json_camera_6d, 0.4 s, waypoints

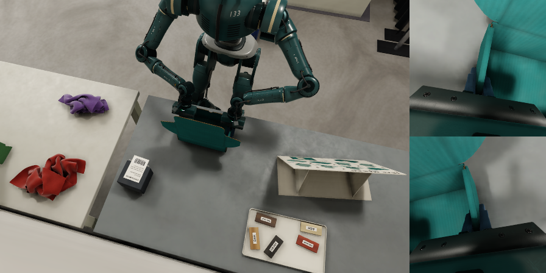R -111 -52 1413, -13 80 58, -96 -25 14, 9. L 121 2 1386, -13 80 59, -96 -25 13, 9. Base. Camera 1289, -1 -42 -91
{"right": {"position": [-0.111, -0.052, 1.413], "rotation": [-0.257, 0.541, -0.801, -0.958, -0.252, 0.137], "gripper": 0.009}, "left": {"position": [0.121, 0.002, 1.386], "rotation": [-0.249, 0.547, -0.800, -0.959, -0.253, 0.125], "gripper": 0.009}, "base": [0.000, 0.000, 0.000]}

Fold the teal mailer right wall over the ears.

{"right": {"position": [-0.113, -0.052, 1.413], "rotation": [-0.260, 0.541, -0.800, -0.957, -0.254, 0.140], "gripper": 0.000}, "left": {"position": [0.122, 0.002, 1.386], "rotation": [-0.247, 0.546, -0.801, -0.959, -0.255, 0.122], "gripper": 0.000}, "base": [0.007, 0.041, -0.210]}
